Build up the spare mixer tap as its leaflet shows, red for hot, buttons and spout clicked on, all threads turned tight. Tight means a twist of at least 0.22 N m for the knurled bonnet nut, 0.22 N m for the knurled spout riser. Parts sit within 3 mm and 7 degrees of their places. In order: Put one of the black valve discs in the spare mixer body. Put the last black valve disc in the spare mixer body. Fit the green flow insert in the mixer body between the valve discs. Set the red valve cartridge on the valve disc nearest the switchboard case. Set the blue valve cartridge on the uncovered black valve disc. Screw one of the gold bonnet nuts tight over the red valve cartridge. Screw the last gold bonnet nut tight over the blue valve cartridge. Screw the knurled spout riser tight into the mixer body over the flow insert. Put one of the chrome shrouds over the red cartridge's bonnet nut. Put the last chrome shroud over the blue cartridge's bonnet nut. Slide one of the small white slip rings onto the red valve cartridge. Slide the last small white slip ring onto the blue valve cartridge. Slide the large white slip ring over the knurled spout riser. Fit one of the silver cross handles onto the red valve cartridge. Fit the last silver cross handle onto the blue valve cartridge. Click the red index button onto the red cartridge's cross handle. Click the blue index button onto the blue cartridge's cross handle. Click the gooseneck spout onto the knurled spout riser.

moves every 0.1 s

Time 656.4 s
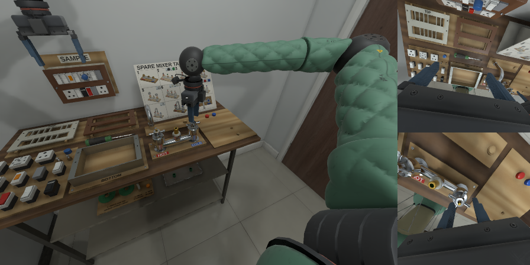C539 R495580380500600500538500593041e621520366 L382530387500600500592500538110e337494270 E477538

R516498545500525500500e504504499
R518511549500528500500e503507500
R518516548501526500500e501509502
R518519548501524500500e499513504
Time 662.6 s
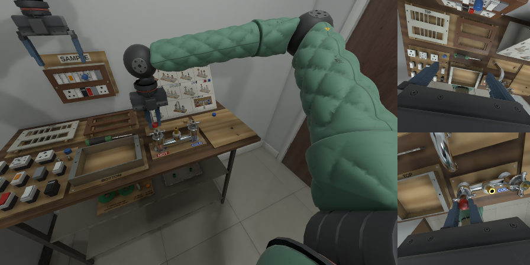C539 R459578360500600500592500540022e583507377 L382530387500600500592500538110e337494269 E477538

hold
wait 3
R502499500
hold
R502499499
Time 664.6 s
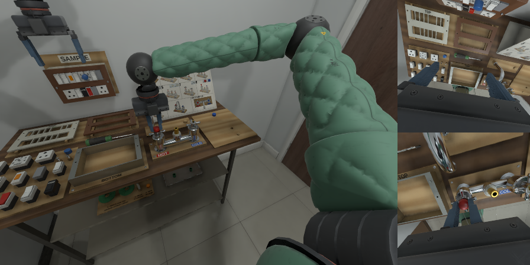C539 R459583361500600500592500540022e583510378 L382530387500600500592500538110e337494270 E477538

R501508499
R501511500
R501512500
hold
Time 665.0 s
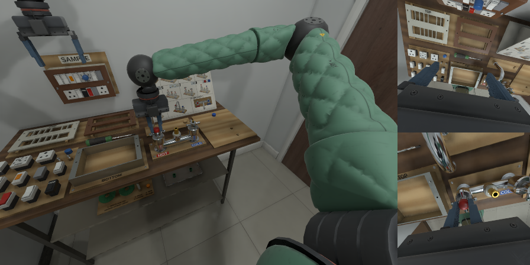C539 R459584361499600501592500539022e582511379 L382530387500600500592500538110e337494270 E477538

hold
hold
hold
hold
R501505499
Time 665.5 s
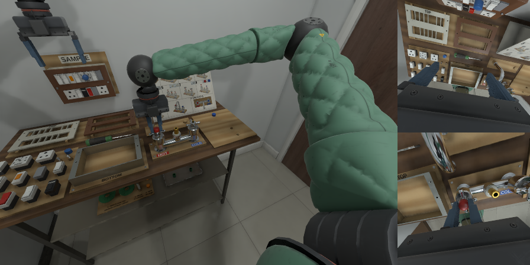C539 R459584361500600500592500539022e582511379 L382531388500600500592500538110e337494271 E477538

R501500499e497500501
R501498499
R501497499
hold
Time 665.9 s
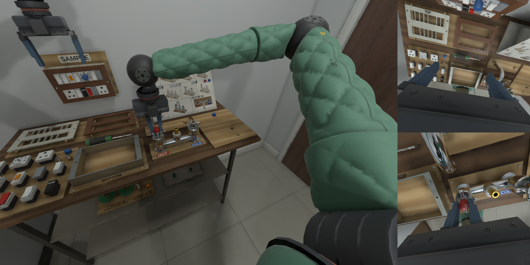C539 R459584361500600500592500539022e583510378 L382531387500600500592500538110e337494270 E477538

R501496500
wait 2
R501497500
R501498500500500500510
R501499500500500500509
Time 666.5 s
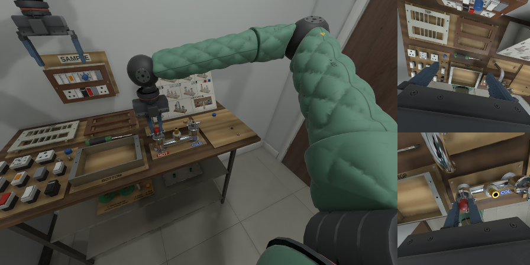C539 R459584361500600500592500539024e583510378 L382530387500600500592500538110e337494269 E477538

hold
R501499499
R501498499
R501492499
R502486501500500500505
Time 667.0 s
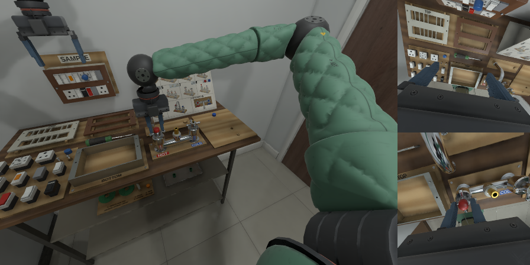C539 R459583361500600500592500539031e583510378 L382531387500600500592500538110e337494269 E477538

R510481509
R520480520
R530488531e530507494
R535500536e533512494
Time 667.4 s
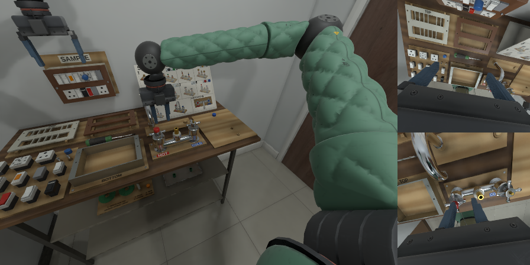C539 R466577369500600500592500540036e592510376 L382531387500600500592500538110e337494269 E477538

R538509540e534517494
R538512540e531521495
R536513538e528520495
R536512539e526518494
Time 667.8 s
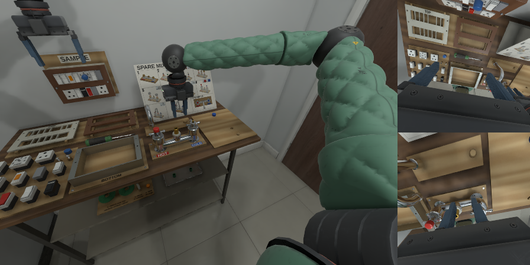C539 R482582385500600499592500540036e607516372 L382530387500600500592500538110e337494269 E477538

R536513539e524518494
R537513539e521517494
R536512538e519515494
R536512539e518515494
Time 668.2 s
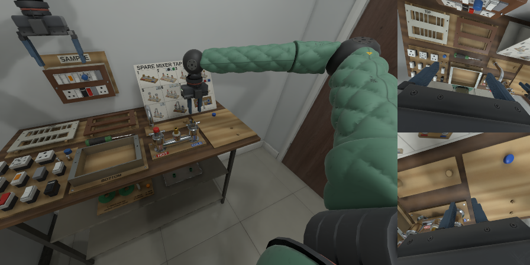C539 R497587402500600499592501539036e619523368 L382530387500600500592500538110e337494269 E477538

R535512538e513515496
R536512538e512514496
R534512537e510513497
R534512536e507511498
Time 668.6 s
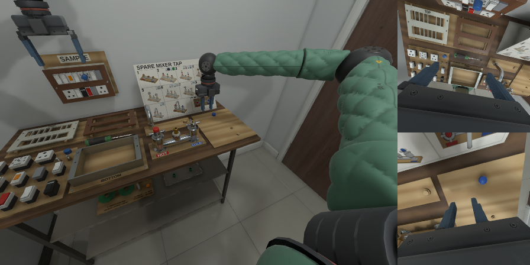C539 R512593419500600499592501539036e627528364 L382530387500600500592500538110e337494269 E477538

R527510530
R519508521
R511507512
R506506505
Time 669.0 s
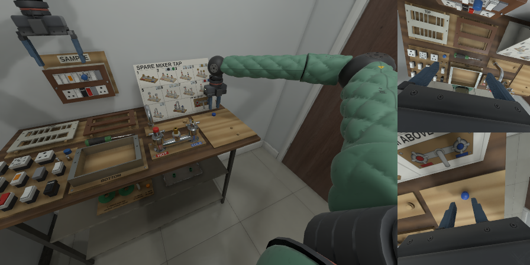C539 R521598429500600500592500539036e629531363 L382530387500600500592500538110e337494269 E477538

R502503501
R500501500
hold
R500499498
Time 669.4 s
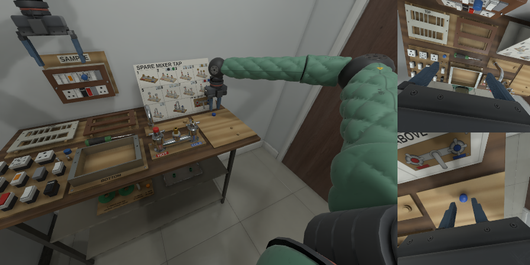C539 R522599430500600500592500539036e630532363 L382530387500600500592500538110e337494269 E477538

hold
hold
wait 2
R498498499
R498497498
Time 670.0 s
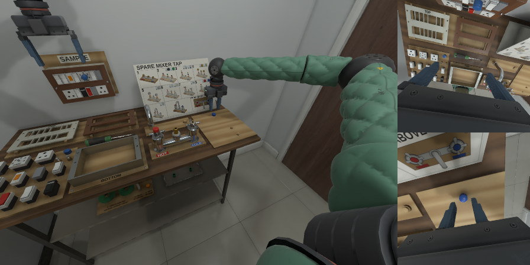C539 R522599430500600500592500539036e630532363 L382530387500600500592500538110e337494269 E477538

hold
hold
hold
R500507499
R500516500
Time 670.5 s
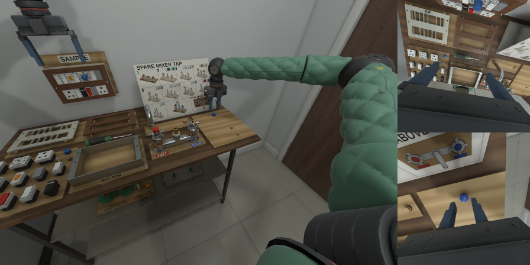C539 R522600429500600500592500539036e630532363 L382530387500600500592500538110e337494269 E477538

R500519499
R499516499e492504506
R499510499
R499505499
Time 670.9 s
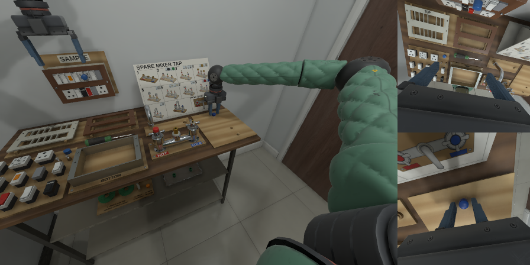C539 R522608430500600500592500539036e629534363 L382530387500600500592500538110e337494269 E477538

R500502498
hold
hold
R499498499501500500464
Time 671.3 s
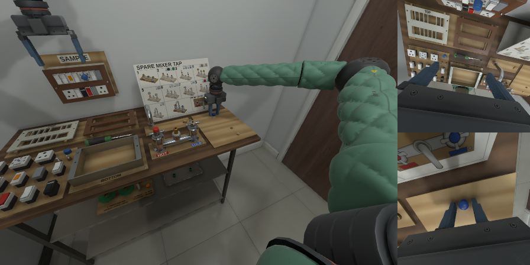C539 R522609430500600500592500539036e629534364 L382530387500600500592500538110e337494269 E477538

hold
hold
hold
hold
R500492498
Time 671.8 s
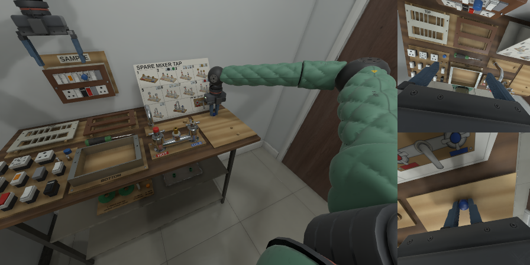C539 R522608429500600501592500539022e629534364 L382530387500600500592500538110e337494269 E477538

R498485495
R491479483
R484476469
R479474458e492489503
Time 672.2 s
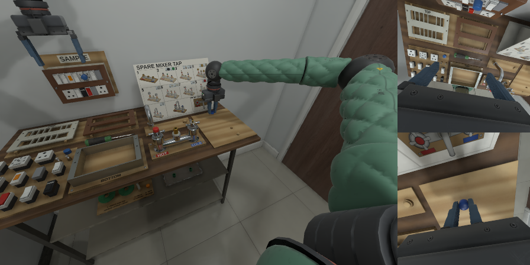C539 R517600421500600501592500539022e630532363 L382530387500600500592500538110e337494269 E477538

R477474455e490488504
R475473452e489489505
R476475453e487490506
R476474453e485487506
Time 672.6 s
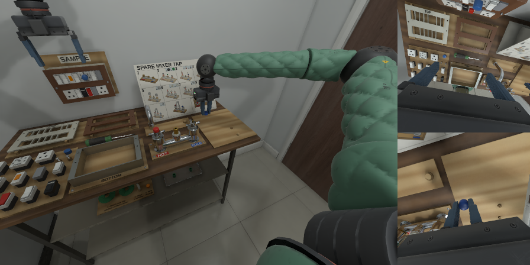C539 R507590402500600501592500539022e628527363 L382530387500600500592500538110e337494269 E477538

R476474453e483487507
R476474454499500500500e481486508
R476476456e480484508
R480479462
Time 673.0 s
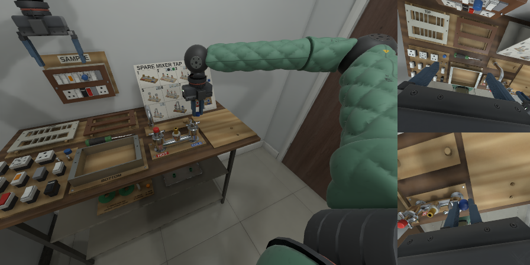C539 R497580383500600501592500539022e623520365 L382530387500600500592500538110e337494270 E477538

R485485470
R490492479
R494498488
R497501494
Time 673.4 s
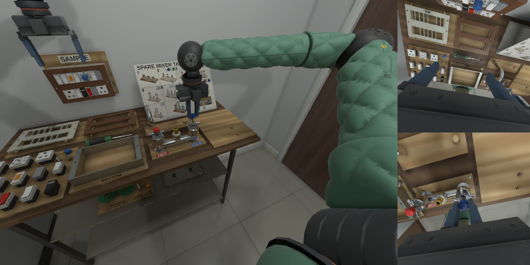C539 R494578376500600500592500539022e620517366 L382530387500600500592500538110e337494270 E477538

R498501497
hold
hold
hold
R501503499
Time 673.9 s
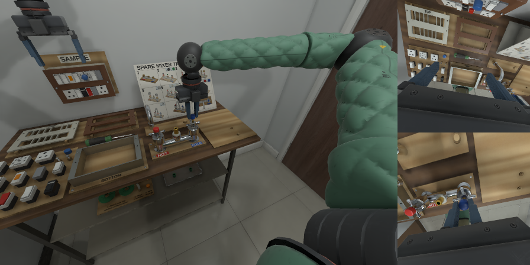C539 R493578376500600500592500539022e619517366 L382530387500600500592500538110e337494270 E477538

R501508499
R501508499
R500505499
R500504499
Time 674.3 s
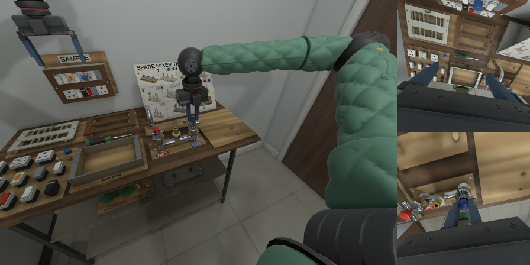C539 R494582376500600500592500540022e619519366 L382530387500600500592500538110e337494270 E477538

R499503499
hold
hold
hold
R500502498
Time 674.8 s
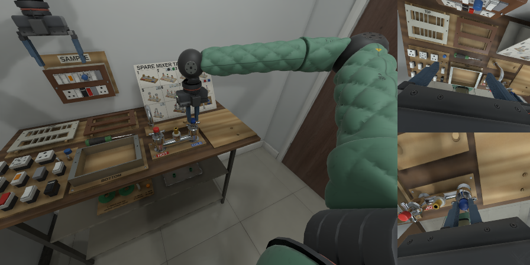C539 R493583376500600500592500539022e619519367 L382530387500600500592500538110e337494270 E477538

R500506498
R500508499
R500510498e495504504
R500511498e494504504
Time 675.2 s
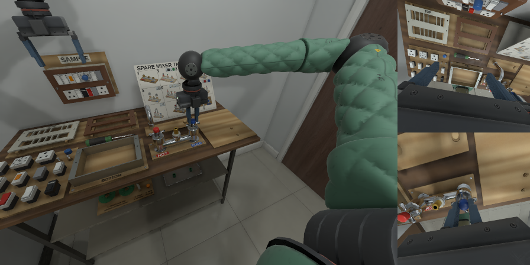C539 R493584376500600501592500539022e619520367 L382530387500600500592500538110e337494270 E477538

Re495504504
hold
hold
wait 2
R500505498
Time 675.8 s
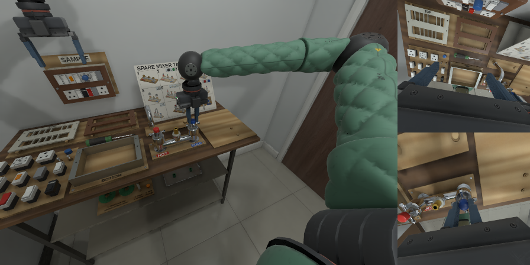C539 R493584377500600501592500539022e619519367 L382531388500600500592500538110e337495271 E477538

R500500498
R500498498
R500496498
hold
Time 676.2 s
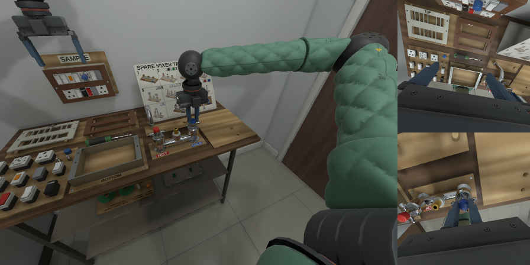C539 R494584376500600500592500539022e619519366 L382531387500600500592500538110e337494269 E477538

hold
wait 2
R500497498
R500498498500500500510
R500498498500500500509
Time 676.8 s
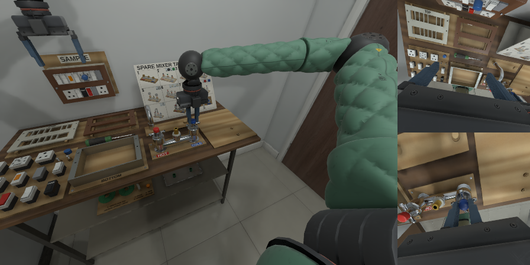C539 R494584376500600500592500539023e620519366 L382530387500600500592500538110e337494269 E477538

hold
hold
R499499500
R499494500
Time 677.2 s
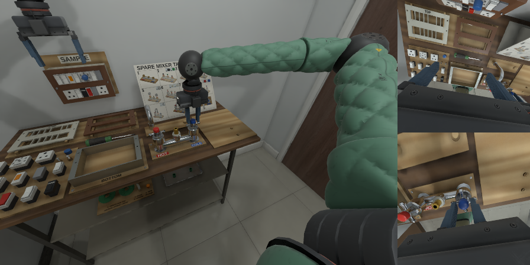C539 R494584376500600500592500539031e619519367 L382531387500600500592500538110e337494270 E477538

R498486500500500500504
R488478503
R476474507501500500500
R462478512e459484515
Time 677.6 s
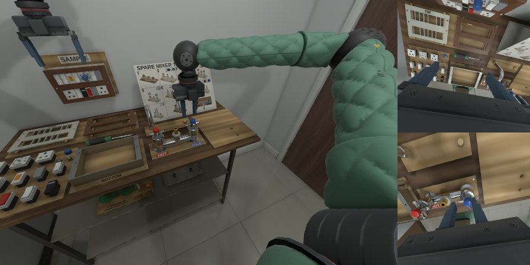C539 R490577377500600500592500540035e614516368 L382530387500600500592500538110e337494270 E477538

R454484516501499500500e451485517
R451487518502499501500e448489517
R449488518e447492517
R451489517502500501500e448494515
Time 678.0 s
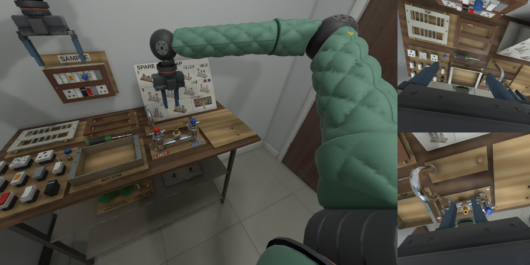C539 R469570386499600502592500540035e596509374 L382530387500600500592500538110e337494269 E477538

R451488517502500501500e447495513
R453489517502500501500e449498511
R456490517502500501500e451499509
R463493514502500501500e458501507
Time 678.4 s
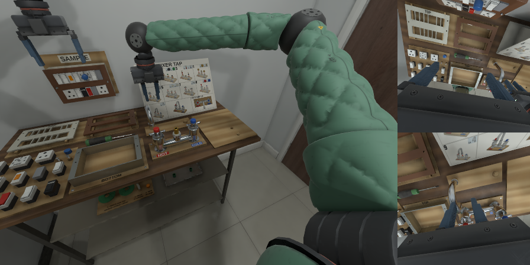C539 R449566393499600504592500540035e576506378 L382530387500600500592500538110e337494269 E477538

R473496510e468502505
R484500506
R492501503
R498502501
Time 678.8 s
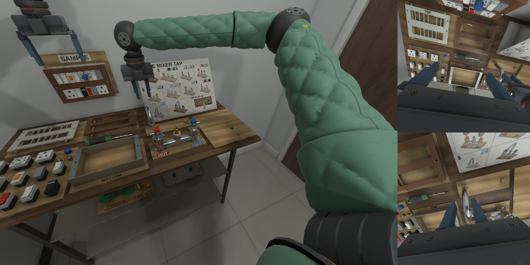C539 R440566397498600505592500540035e568505379 L382530387500600500592500538110e338494269 E477538

R500502500
hold
hold
hold
hold
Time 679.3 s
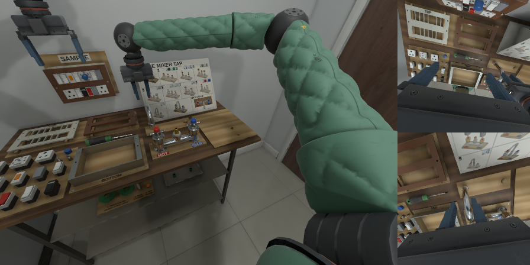C539 R440567397498600505592500540035e567506379 L382530387500600500592500538110e338494269 E477538

R502499499
R503499499
R503499499
hold
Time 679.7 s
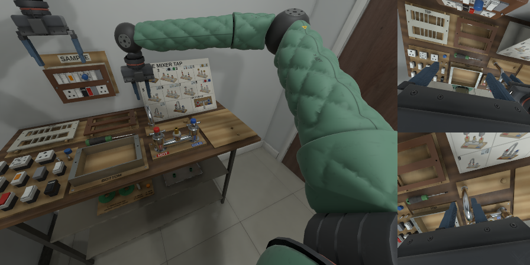C539 R440567397498600505592500540035e568506379 L382530387500600500592500538110e337494269 E477538

hold
R504499497
R505500496
R504506497
R502515499
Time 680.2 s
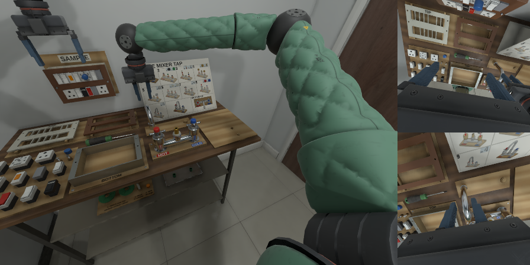C539 R441568396498600505592500540035e569507379 L382530387500600500592500538110e337494269 E477538

R501527501
R500535502e493519507
R500535501
R500530500
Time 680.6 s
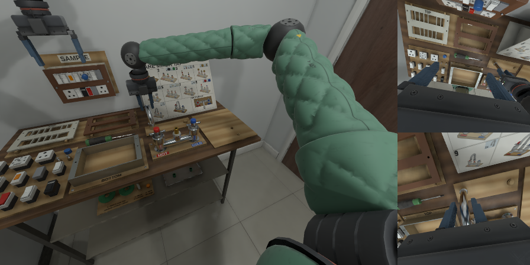C539 R441582397498600505592500540035e568512381 L382530387500600500592500538110e338494269 E477538

R501522500
R501516500
R501511500
R501506500
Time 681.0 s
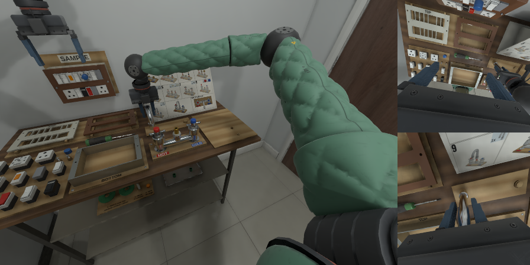C539 R441590397498600505592500540035e568517383 L382530387500600500592500538110e338494269 E477538

R501502500
R501501499
R501499499500500500466
hold
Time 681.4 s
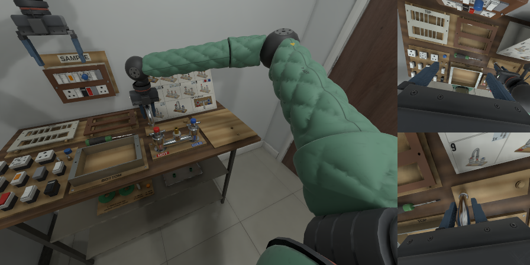C539 R441591397498600505592500540035e568517383 L382530387500600500592500538110e338494269 E477538

hold
hold
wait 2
R501498499
R501493499e495498500
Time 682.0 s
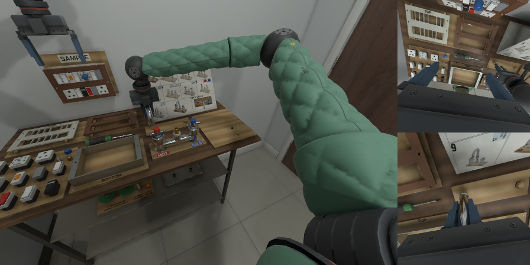C539 R441591397498600505592500540021e568517383 L382530387500600500592500538110e338494269 E477538

R501486499
R501472498
R503461496
R511456490e506486495
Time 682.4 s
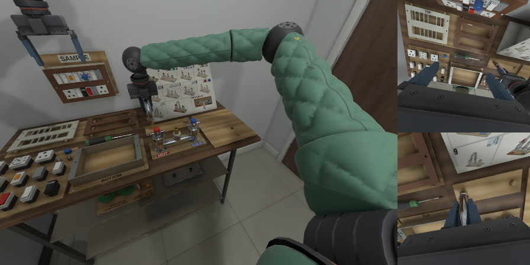C539 R441582396498600505592500540021e568513381 L382530387500600500592500538110e338494269 E477538

R520459483e515485493
R531469475499500500500e525490493
R538479470498500499500e531495493
R543486468497500499500e535500493
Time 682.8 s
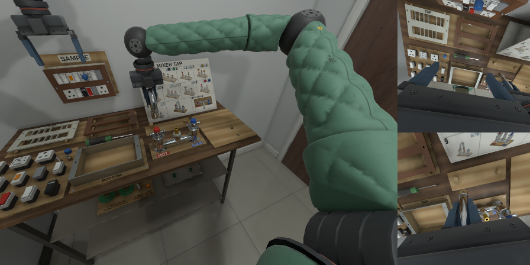C539 R453569387498600505592500540021e580506377 L382530387500600500592500538110e338494269 E477538

R543489467497500499500e535501492
R541490468e533501491
R538490469498501498500e530503492
R531494474e524505494
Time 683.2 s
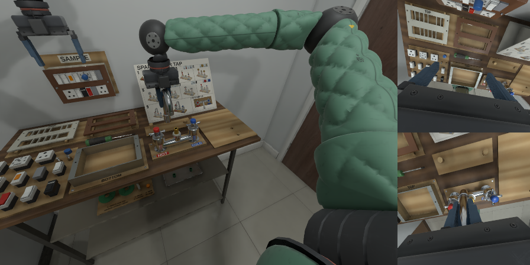C539 R469565374499600502592500540021e596505373 L382530387500600500592500538110e337494269 E477538

R523497481498500499500e517503495
R515500488
R508502493
R503503496
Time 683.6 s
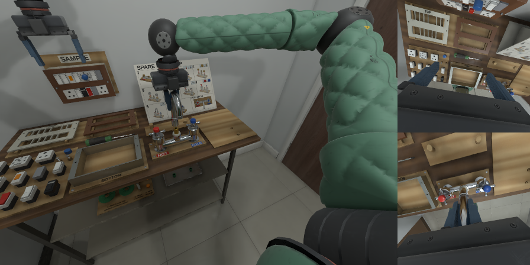C539 R476565369500600501592500540021e602506370 L382530387500600500592500538110e337494270 E477538

hold
hold
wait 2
R500499499
R499499499
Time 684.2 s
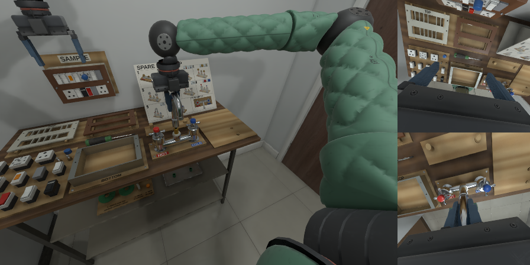C539 R476565368500600500592500540021e603506370 L382530387500600500592500538110e337494270 E477538

hold
hold
hold
R500502498
R500507498
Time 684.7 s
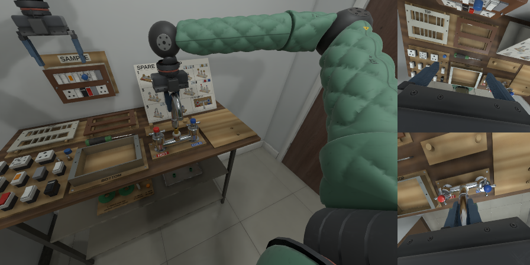C539 R476566368500600500592500540021e602506371 L382530387500600500592500538110e337494269 E477538

R500508498
R501505499
R501502499
R500502498
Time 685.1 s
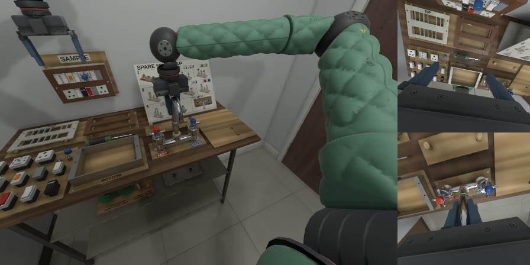C539 R476569368500600500592500540021e602508371 L382530387500600500592500538110e337494269 E477538

R500501498
hold
hold
R500507499
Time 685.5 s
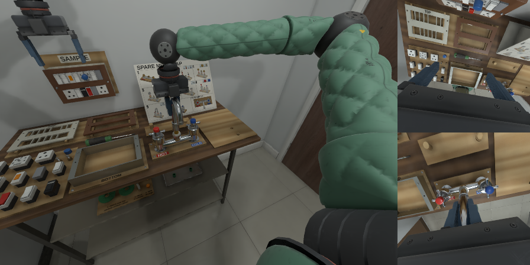C539 R476570368500600501592500540021e602508371 L382530387500600500592500538110e337494269 E477538

R500515499
R500515499
R500508498
R500508498
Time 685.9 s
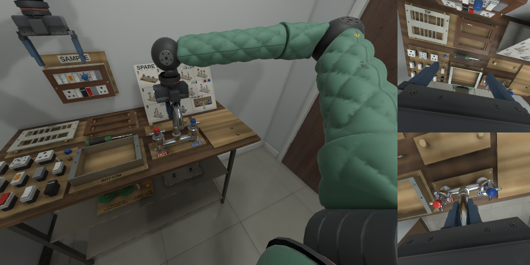C539 R476575368500600500592500540021e602511372 L382530387500600500592500538110e337494269 E477538

R500512498e495506504
R500513498
hold
hold
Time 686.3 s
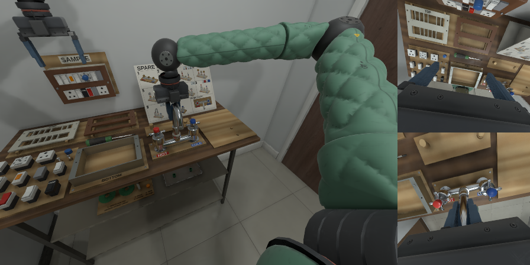C539 R476575369500600500592500540021e602511373 L382531388500600500592500538110e337494270 E477538

hold
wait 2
R500506498
R500500498
R500497498
